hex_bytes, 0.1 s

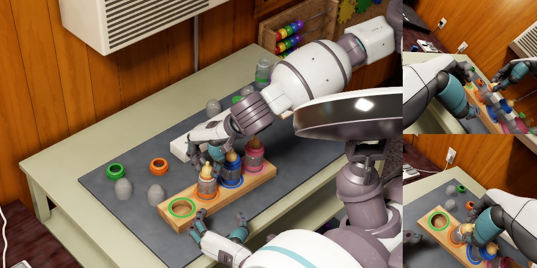R 22 1129 1172, 0 100 0, -78 0 62, 27, tips 21 31 154, 30 77 155, 5 78 155. L 58 1176 1041, 4 22 97, 100 -1 -4, 69, tips 21 -13 153, 29 -102 155, 6 -102 155. Base. Camera 1269, 1 66 76, 100 -1 0

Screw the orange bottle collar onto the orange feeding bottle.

80180075A800800800A517FF7DD80080083C7FF80082A7FF8008008008008008006A9800800800800800800800800800800800800
